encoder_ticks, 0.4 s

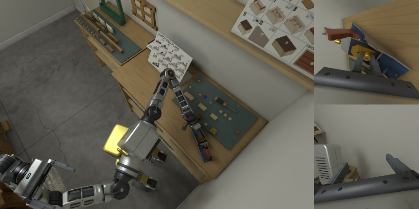R joints 59 146 46 71 -37 115 -159, -38 -273 683, 97 6 -24, 8 -99 7, 110. L joints 62 96 -95 133 -131 21 -73, 367 287 56, 60 -38 -71, -53 48 -70, 20. Torso joints 437. Base. Camera 314 -164 1321, -23 41 -88, 93 37 -7
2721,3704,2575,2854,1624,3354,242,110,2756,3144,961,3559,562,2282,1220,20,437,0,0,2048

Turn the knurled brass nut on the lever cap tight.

2721,3704,2575,2854,1624,3354,242,110,2754,3146,961,3559,562,2278,1214,53,437,0,0,2048
